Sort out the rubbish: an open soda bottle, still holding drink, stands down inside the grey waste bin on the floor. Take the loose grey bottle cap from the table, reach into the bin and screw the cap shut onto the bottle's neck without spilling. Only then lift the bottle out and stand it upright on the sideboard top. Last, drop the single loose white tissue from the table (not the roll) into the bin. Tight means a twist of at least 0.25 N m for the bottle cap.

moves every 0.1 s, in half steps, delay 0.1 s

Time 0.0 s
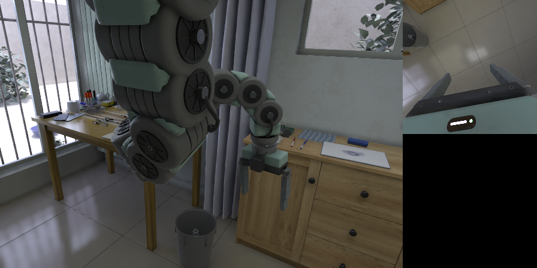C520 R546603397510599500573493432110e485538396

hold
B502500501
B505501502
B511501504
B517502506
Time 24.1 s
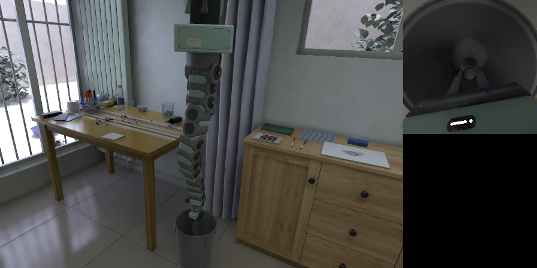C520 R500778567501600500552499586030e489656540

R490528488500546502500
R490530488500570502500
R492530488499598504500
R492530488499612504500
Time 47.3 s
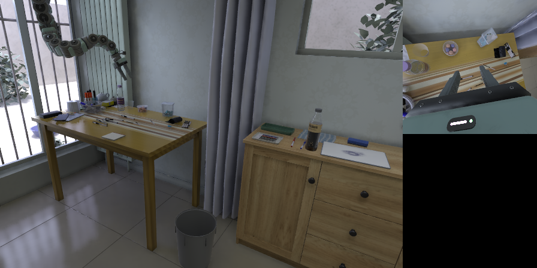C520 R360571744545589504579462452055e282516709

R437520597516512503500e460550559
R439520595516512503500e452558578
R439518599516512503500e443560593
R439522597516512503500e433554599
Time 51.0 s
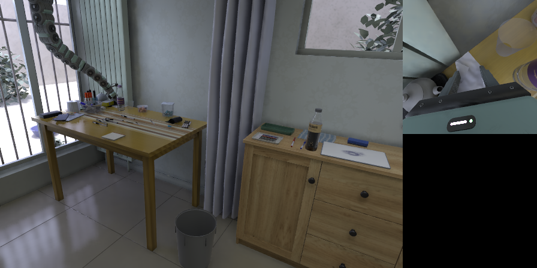C520 R319643814545585529555500416055e247547772

R496506498498500500490
R496506498498498500506
hold
hold
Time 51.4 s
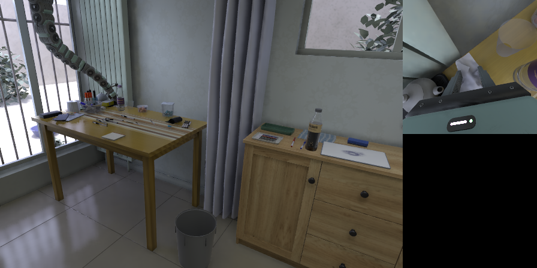C520 R320643814545584529555500417045e247547772

hold
hold
R494506498498500502490
R494506498498500502490
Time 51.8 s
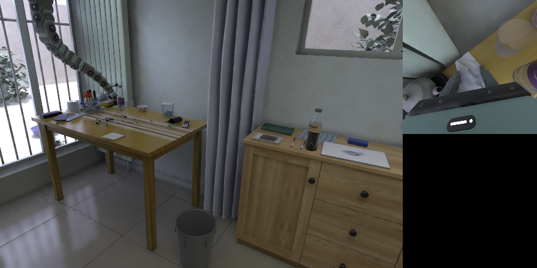C520 R320643814545584530555500417054e247547772

R494506498500500500490
hold
hold
R494506498498500502490
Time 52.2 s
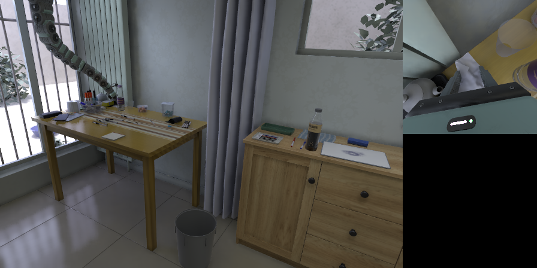C520 R320643814545584530555500416047e247547772

R494506498498500502490
R494506498498498500490
R494506498498498500490
R496506498500500502490
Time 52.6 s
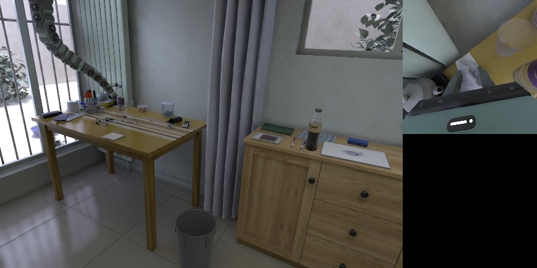C520 R320643814545584529555500416042e247547772

R498506496500500502490
R496506496498500500490
R496506496498500500490
R494506498498500500490
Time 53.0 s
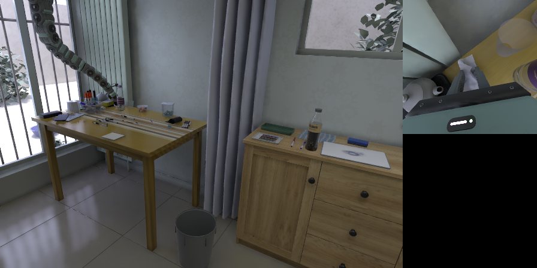C520 R320643814545585529555500416026e247547772

R494506498500500502490
R494506498500500502490
R496506498498498500490
R496506498498498500492
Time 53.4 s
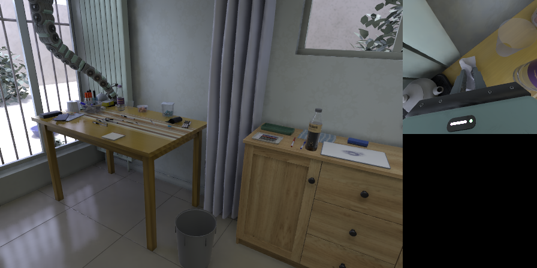C520 R320643814545585530555501416016e247547772

R496506498500500500493
R496506498500500502493
R494506498498500502495
R496506496
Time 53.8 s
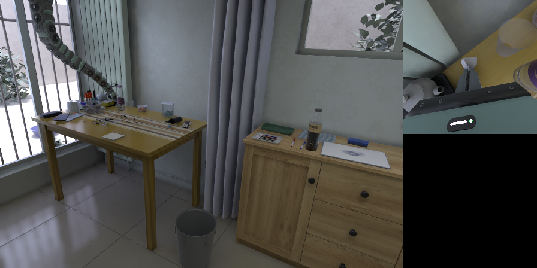C520 R319643814545584530555500416006e247547772

hold
hold
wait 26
R494496498
R494480496
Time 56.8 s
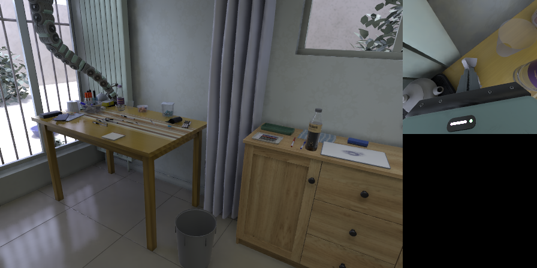C520 R320643814545585529555500416002e247547772

R496454498
R498428498
R498408500500500498500
R494396498
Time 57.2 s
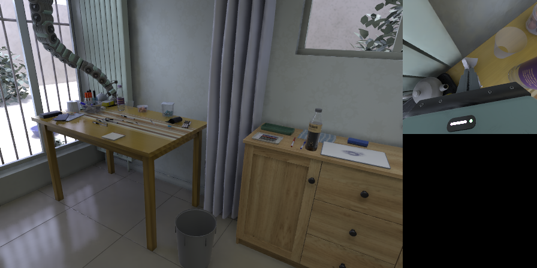C520 R319634813544585529555500417002e241543776

R496390496
R496390494
R495394492498500500500e475444518
R496396494e478464504
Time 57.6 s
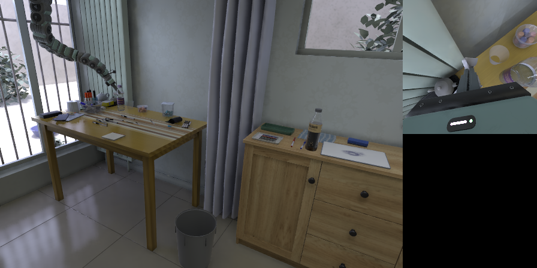C520 R317612812544585530555500417002e233530783

R496394498498498500500e481480493
R494390500498494502500e492478495
R496386500498490502500e504464506
R492388499496486502500e511460511
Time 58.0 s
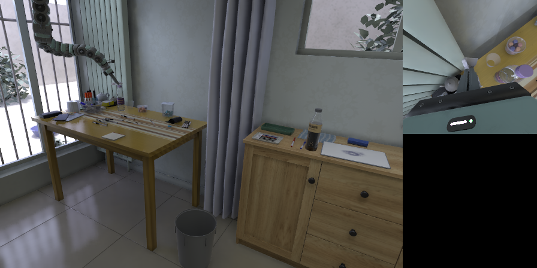C520 R316590811543585530557500418002e229524782

R486402495494484502500e513462513
R488422497496486502500e511464515
R490450497498492502500e507472512
R494476498500496502500
